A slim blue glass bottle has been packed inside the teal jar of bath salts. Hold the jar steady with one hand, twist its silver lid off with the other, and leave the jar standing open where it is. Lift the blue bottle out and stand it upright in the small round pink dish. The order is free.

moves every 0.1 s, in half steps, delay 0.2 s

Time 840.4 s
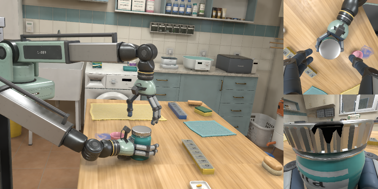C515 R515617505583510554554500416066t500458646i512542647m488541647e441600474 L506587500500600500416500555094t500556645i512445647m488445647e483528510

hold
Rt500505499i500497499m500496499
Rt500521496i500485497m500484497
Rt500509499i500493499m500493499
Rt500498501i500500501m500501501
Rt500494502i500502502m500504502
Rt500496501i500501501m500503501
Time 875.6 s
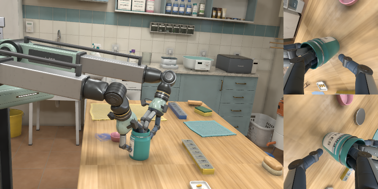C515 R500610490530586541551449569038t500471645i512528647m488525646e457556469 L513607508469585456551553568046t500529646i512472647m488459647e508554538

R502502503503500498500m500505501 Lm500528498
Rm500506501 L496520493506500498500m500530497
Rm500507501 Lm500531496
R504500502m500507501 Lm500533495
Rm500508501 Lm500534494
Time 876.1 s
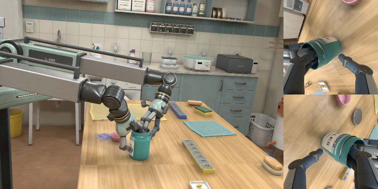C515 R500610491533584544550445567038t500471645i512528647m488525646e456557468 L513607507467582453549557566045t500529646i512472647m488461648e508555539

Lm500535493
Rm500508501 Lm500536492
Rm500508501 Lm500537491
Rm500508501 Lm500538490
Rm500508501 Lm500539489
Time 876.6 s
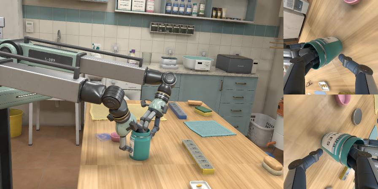C515 R500610491533584544550445567039t500471645i512528647m488527646e456557468 L512607507467582453549558565043t500529646i512472647m488464648e508555539

Lm500539489
Lm500540488
Rm500507501 Lm500540488
Lm500540488
Lm500540488
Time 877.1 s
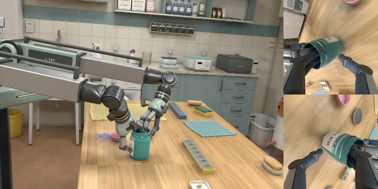C515 R500610491533584544550445567040t500471645i512528647m488529647e456557468 L512607507467582453549558565042t500529646i512472647m488467647e508555539

Lm500539488
Rm500505501
hold
hold
Rm500504501 Li500499500
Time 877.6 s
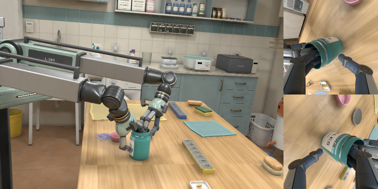C515 R500610491533584544550445567040t500471645i512528647m488529647e456557468 L512606507467582453549558565041t500529646i512472647m488469646e508554539

hold
Rm500503500
hold
hold
Rm500503500
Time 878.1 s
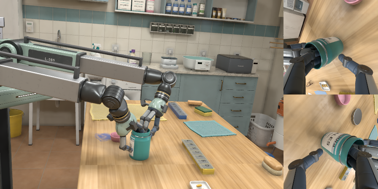C515 R500610491533584544550445567040t500471645i512528647m488529647e456557468 L512606507467582453549558565041t500529646i512472647m488469646e508554539

hold
Rm500503501
Rm500502501
hold
hold
hold
hold
Rm500502500
hold
hold
Rm500502500
hold
Rm500502500
hold
hold
hold
hold
Rm500502501 Lm500537489
hold
hold
hold
hold
hold
hold
hold
hold
hold
hold
hold
hold
hold
hold
hold
Rm500503500
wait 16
Lm500537490
hold
hold
Rm500503501
Lm500537489
hold
hold
hold
hold
hold
hold
hold
hold
hold
hold
hold
Lm500537488
hold
hold
hold
hold
Rm500502500
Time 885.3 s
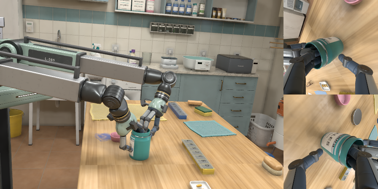C515 R500610491533584544549445567040t500471645i512528647m488528647e456557468 L512606507467582453549558565041t500529646i512472647m488470646e508554539

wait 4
Lm500537489
hold
hold
R502502499497500502500 L502526499
R501500497493500504500m500503500 L502520499511500498500
R498498494491500508500 L500510500512500497500
R497498492489500509500m500501500 L501502502514498496500
R497498492489500509500m500499500 L499494503514494496500
R498498494492500506500m500498500 L496494505511490495500m500528490
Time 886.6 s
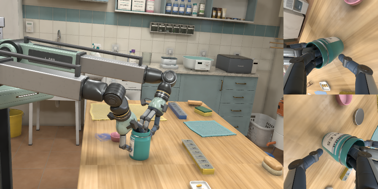C515 R500610490530586541551450570041t500471645i512528647m488530647e457555469 L512605506467583454550556566038t500529646i512472647m488475646e508553538

L492498506511482495500m500518494
Rm500498500 L489498509511472495500m500511496
Ri500498500m500497500 L489496512511466495500m500507498
Rm500496500 L488496515509464496500m500503499
Rm500495499 L487496513508462497500m500499500
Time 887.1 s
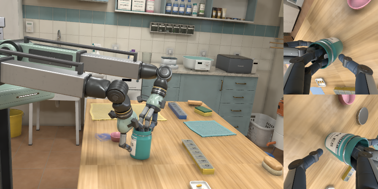C515 R500610490527589537553455572042t500471645i512529647m488531647e459553471 L511603508478587456540549577030t500529646i512472647m488491643e500548538

Ri500498499m500494499 L486496512506462498500m500496500
R498498497i500499500 L485496510503462501500m500495501
Rm500494499 L487498509502466499500m500494501
Ri500501500 L489498505500474500500m500494501
Rm500496500 L492498503500482500500m500495500
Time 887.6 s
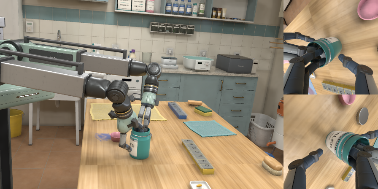C515 R500610490527589536553455572039t500471645i512527647m488528646e458553471 L508603510491589455517545587035t500529646i512472647m488481645e489547541

Lm500495500
Lm500496500
Rm500499500 Lm500496500
hold
Rm500501500 Lm500498501
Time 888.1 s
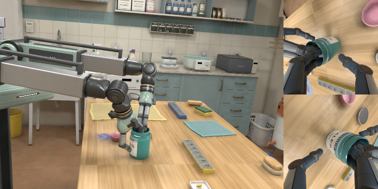C515 R500610490527589537553455572038t500471645i512528646m488525646e458553471 L508603511494589455510545589039t500529646i512472647m488474646e486547542

hold
Rm500502500
hold
hold
Rm500501500
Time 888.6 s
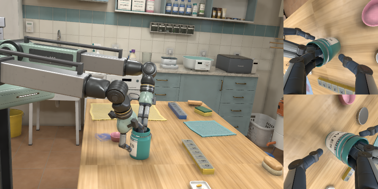C515 R500610490527589537553454572039t500471645i512528646m488527646e458553471 L508603511494589455510545588040t500529646i512472647m488471647e486547542

hold
hold
hold
hold
hold
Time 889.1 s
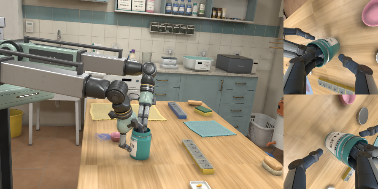C515 R500610490527589537553454572040t500471645i512528646m488528646e458553471 L508603511494589455510545588040t500529646i512472647m488471647e486547542

hold
hold
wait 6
R497498499500498500500 L496498501500496500500
R498498501 L493498500500488500500
R501498502500498500500 L488498501500478500500
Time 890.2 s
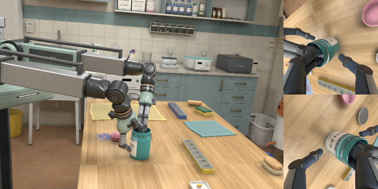C515 R500610490527589537553454572040t500471645i512528646m488528646e458553471 L508603511495589455510545589040t500529646i512472647m488471647e486547542

R501498502500496500500 L487498502500470500500
R501498502 L484498501500464500500
R501498502500496500500 L483498499500462500500
R501498502 L483498499502464499500
R501498502 L484500498502468499500
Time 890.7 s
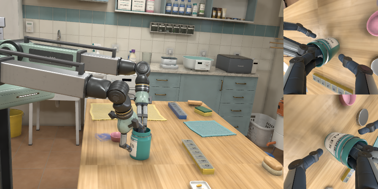C515 R500610490526589537551455573040t500471645i512528646m488528646e459553471 L505603511505589455489546588040t500529646i512472647m488471647e477547542

R500498500500498500500 L489502498500476500500
R500498500 L493506497500484500500
L496510498
L497514499i500501500
L499516498
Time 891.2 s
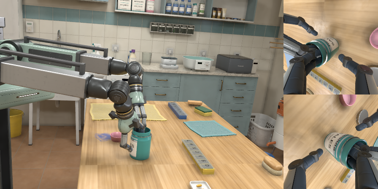C515 R500610490525589538550455574039t500471645i512527646m488528646e460553471 L503604511513589457474545585040t500529646i512472647m488471647e471547542

L499516498
Ri500503501 L499512498i500499500
L499508498i500498500
Ri500504501 Li500497500
hold
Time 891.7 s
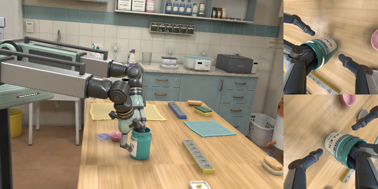C515 R500610490525589538550455574039t500471645i512526646m488528646e460553471 L503607511513589457473545585039t500529646i512474646m488471647e470550541

Ri500505500
Li500496501
Ri500506500
Li500496501
Ri500506501
Ri500506501
Ri500506501 Li500496501
Ri500506501
hold
Ri500506500 Li500496500
Ri500506500
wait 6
Ri500507501
hold
hold
hold
Ri500506500
hold
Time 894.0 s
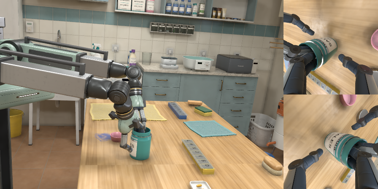C515 R500610490525589538550455574040t500471645i512528647m488528646e460553470 L503608511513589457473545585040t500529646i512472647m488472647e470551542

hold
hold
hold
hold
hold
hold
Li500495501
hold
hold
hold
hold
Li500496500
hold
hold
hold
hold
hold
hold
Li500496501
hold
hold
hold
hold
hold
Li500497500
hold
hold
hold
hold
hold
hold
hold
hold
Li500496501
hold
hold
hold
hold
hold
Li500496500
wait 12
Ri500506501 L499500496500506500500i500496501
L503502498500512500500
L508504497502522499500
L512506499502530499500
L515506497502538499500
L516506499500540500500
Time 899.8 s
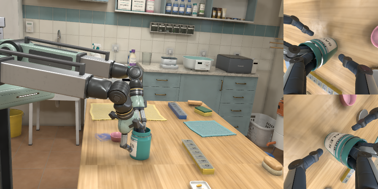C515 R500610490525589538550455574040t500471645i512528647m488528646e460553470 L504608511510589455479546586040t500529646i512471647m488472647e473551542

R499496503500502500500i500506500 L518504498500542500500i500498500
L517502496502544499500
L518500495502544499500
R498498501500502500500i500504500 L517500493502544499500i500499500
Ri500502500 L516500492501544502500m500499500
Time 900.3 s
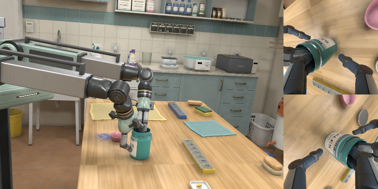C515 R500610490526589538551455573040t500471645i512530647m488527646e460553471 L507609512497589454506546589040t500529646i512471647m488473647e485552543

R497498502500502500500m500502501 L518500491501544502500
R498498501500502500500i500499500m500503501 L517500489502544499500i500501500m500497500
R499500503i500497500m500504501 L517500489502542499500
R499500503502502499500i500496500m500505501 L511500488500538500500i500502500
R501500504502502496500m500506501 L510502486497532502500m500495501
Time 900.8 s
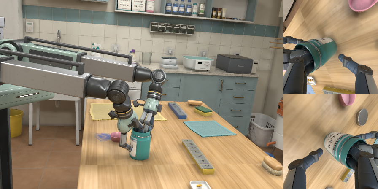C515 R500610490526589537552454572040t500471645i512532647m488525646e459553471 L512609510481589459538546580039t500529646i512470647m488475646e500553539

R502502503504502495500m500507501 L506502487495522503500m500494501
R503502505507500496500 L501502487493512504500m500493502
R506504506508500494500m500509501 L497504488492506506500m500492502
R507504507510498493500m500511502 L495504489493502507500m500491502
Rm500512502 L493504490494502506500m500490502
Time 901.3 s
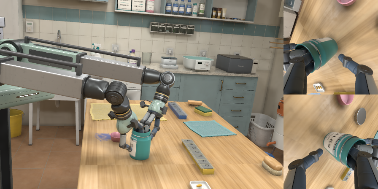C515 R500610490529587539552451570038t500471645i512529647m488523646e457554470 L513610509472587460551549571038t500529646i512472647m488476646e506554537

R504502507505498497500m500514502 L493504490495502503500m500488502
Rm500516503 Lm500487502
Rm500517503 L494502492m500486503
Rm500519503 Lm500485503
Rm500520503 Lm500484503
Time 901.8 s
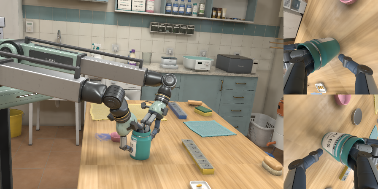C515 R501610491532584544549445568037t500471645i512529647m488521645e456556468 L513610508468584455549555568037t500529646i512472647m488477646e508556539

Rm500521503 Lm500483502
Rm500522503 Lm500482502
Rm500523502
Rm500523502 Lm500481502
Rm500524502 Lm500480502
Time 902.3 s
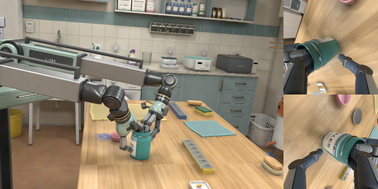C515 R501610491533584544549445567038t500471645i512529647m488523646e456556468 L513610509468583455549555567037t500529646i512472647m488477646e508556539

R504500509m500524502 Lm500479502
Rm500525502 Lm500479502
Rm500526501 Lm500478502
Lm500477502
Rm500527501
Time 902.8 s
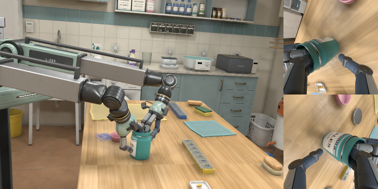C515 R501610491533584544549445567038t500471645i512529647m488524646e456557468 L513610509468583455549555568038t500529646i512472647m488476646e508556539

Lm500476501
Rm500527501 Lm500475501
Rm500527501 Lm500475501
Rm500528501 Lm500475501
Lm500474501
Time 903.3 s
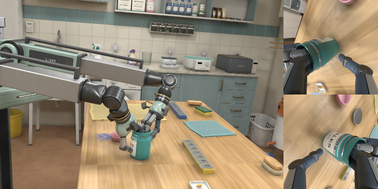C515 R500610490533584544550445567039t500471645i512529647m488525646e456557467 L514610509468583455549555568038t500529646i512472647m488475646e508556540

hold
Rm500529500 Lm500474501
Lm500474501
Rm500529500 Lm500473501
Rm500529500
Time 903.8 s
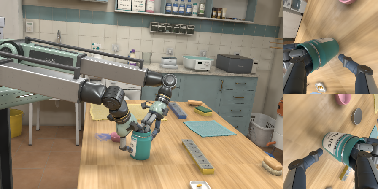C515 R500610490533584544550445567039t500471645i512529647m488526646e456557467 L514610509468583455549555568039t500529646i512472647m488474646e508556540

hold
Rm500529500
Lm500472501
hold
Rm500530500
Lm500471501
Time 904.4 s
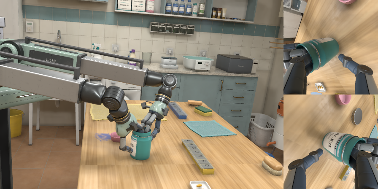C515 R500611490533584544550445567040t500471645i512529647m488527646e456557467 L514610509468583455549555568039t500529646i512472647m488474647e508556540

Li500500499m500471500
Rm500530501
hold
Lm500471500
hold
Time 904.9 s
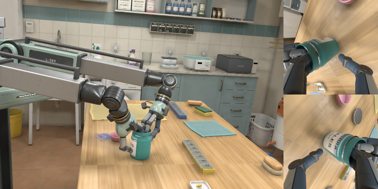C515 R500611490533584544550445567040t500471645i512529647m488527647e456557467 L514610509468583455549555568039t500529646i512472646m488473647e508556540

hold
R506498513
hold
Li500501501m500470501
Rm500528500 Lm500470500
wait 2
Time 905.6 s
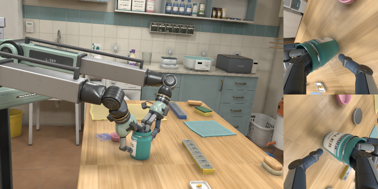C515 R500611490533583544550445567040t500471645i512529647m488528647e456557467 L514610509468583455549555568039t500529646i512471647m488473647e509556540

hold
hold
Lm500470500
Li500502499
Rm500527500
